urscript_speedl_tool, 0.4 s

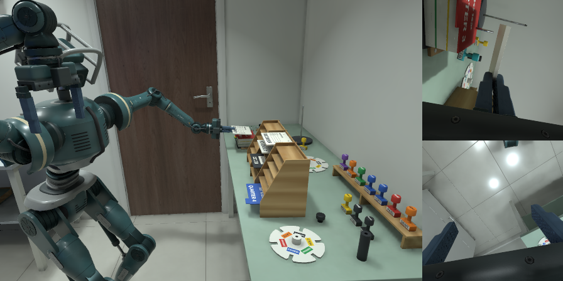R -345 147 590, 0 100 0, 33 0 94, 110. L 106 471 1501, 100 9 -1, 9 -100 0, 4. Base. Camera 594, -1 33 94, 100 4 0

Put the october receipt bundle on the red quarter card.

speedl(in_tool([0.000, 0.000, 0.000, 0.00, 0.00, 0.00]), a=5) # right
rq_move(0) # right
speedl(in_tool([0.193, 0.009, 0.061, 0.03, 0.01, 0.00]), a=5) # left
rq_move(255) # left
set_base([0.000, 0.000, 0.000])
